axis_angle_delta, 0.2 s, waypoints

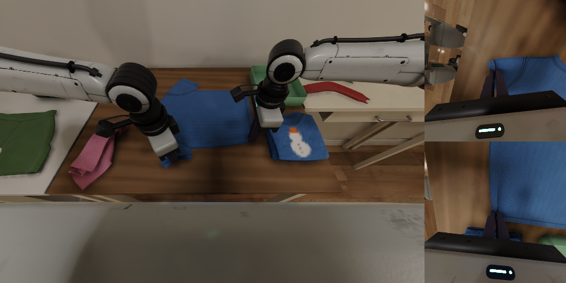R 408 -137 15, 0 0 -100, 100 0 0, 4. L 332 126 15, 0 0 -100, 85 53 0, 6. Base. Head 0 58. Camera 138 0 424, 53 0 -85, 0 -100 0

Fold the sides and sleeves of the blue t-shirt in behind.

right position: 0.1 0.0 -0.4; rotation: -0.10 0.99 0.12 0.2; gripper: 0.6
left position: 0.2 0.2 -0.2; rotation: 0.26 0.09 0.96 0.2; gripper: 0.1
base: 0.0 0.0 0.0
